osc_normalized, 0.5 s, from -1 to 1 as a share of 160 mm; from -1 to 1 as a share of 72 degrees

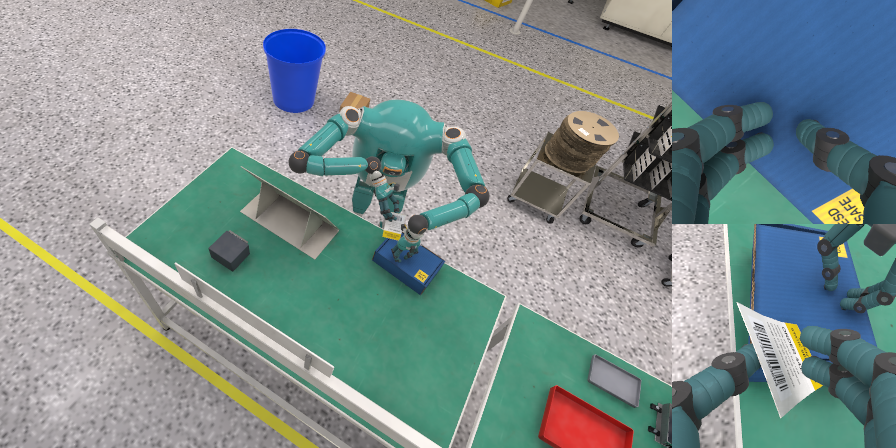R 406 41 160, 52 59 -62, 84 -47 26, 24, tips 0 -22 146, 12 19 147, -12 19 147. L 558 104 93, 0 0 -100, -36 93 0, 15, tips 0 17 145, 12 -16 146, -12 -14 146. Base. Camera 1456 -156 1464, -59 -2 -81, -18 98 10

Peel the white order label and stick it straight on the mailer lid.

[0.001, -0.006, 0.000, 0.000, 0.000, 0.000, 0.67, 0.000, 0.008, 0.000, 0.000, 0.000, 0.000, 0.000, 0.000, 0.000, 0.000, 0.000, 0.000, 0.000, 0.000, 0.000, 0.67, 0.000, 0.000, 0.000, 0.000, 0.000, 0.000, 0.000, -0.007, 0.003, 0.000, 0.000, 0.000]
